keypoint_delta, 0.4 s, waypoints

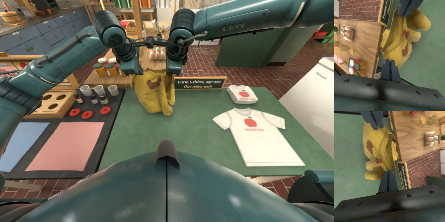R 9 256 440, -15 84 52, 0 -53 85, 2. L -115 259 443, 13 84 52, 2 52 -85, 3. Base. Head 0 50. Camera 551, 0 77 64, 100 0 0

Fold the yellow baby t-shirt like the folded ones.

R479524471501506487501513481 L479524471500506487500513481 B500500500
